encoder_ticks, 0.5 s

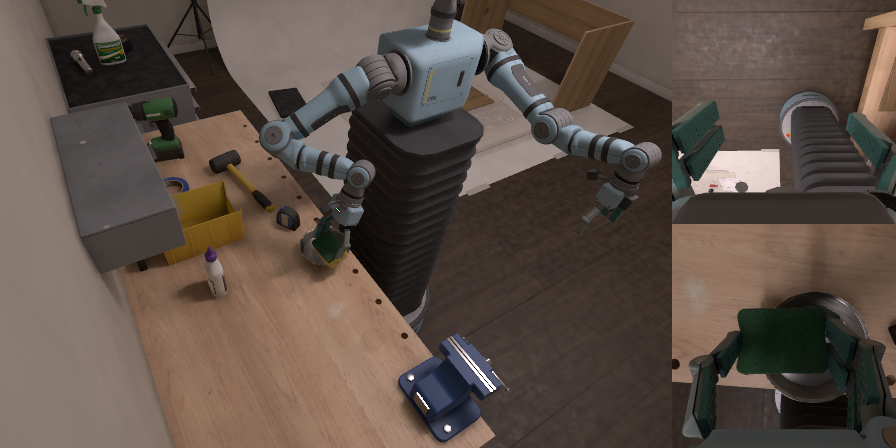R joints -28 61 137 32 -101 -56, 202 -416 95, 3 -36 -93, -100 -7 0, 83. L joints 65 0 45 0 -109 0, 552 212 193, 0 0 -100, 0 -100 0, 120. Torso joints 481. Camera 864 -853 997, -57 39 -72, 51 86 6
1726,2738,3603,2417,895,1407,83,2786,2048,2556,2048,802,2048,120,481

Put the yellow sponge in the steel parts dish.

1701,2726,3604,2450,861,1598,82,2785,2047,2558,2047,801,2048,120,481
